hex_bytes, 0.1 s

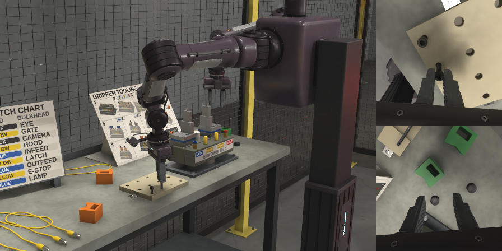R 128 496 2251, 0 100 0, 99 0 13, 38. L -79 613 1649, 8 100 4, -38 0 93, 12. Base. Camera 657, 0 25 97, 100 -1 0

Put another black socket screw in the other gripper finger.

800800800800800800A6F7CF83C732804800848FFE800800800
